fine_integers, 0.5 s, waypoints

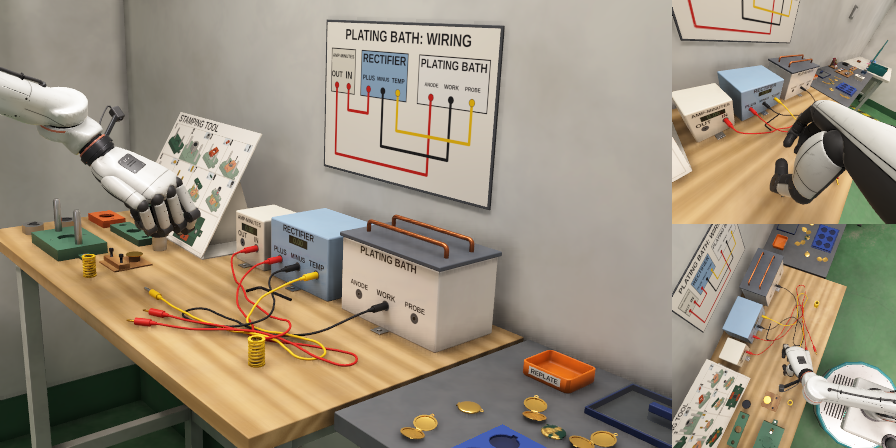R 584 -15 911, 34 13 -93, 43 -90 3, 12, tips 24 43 155, 25 91 157, 9 62 105, -14 57 94, -31 55 84. Base. Camera -62 -1312 1323, 61 75 -26, 78 -62 2
58389,-1493,91090,-29648,-6758,-5581,1213,2440,4289,15456,2475,9087,15655,855,6178,10514,-1420,5696,9396,-3063,5526,8445,0,0,0

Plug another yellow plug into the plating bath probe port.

54542,-6711,84703,-25141,-14149,-5388,1171,2449,4217,15445,2468,9036,15643,831,6148,10602,-1432,5753,9302,-3029,5524,8460,11,-27,0
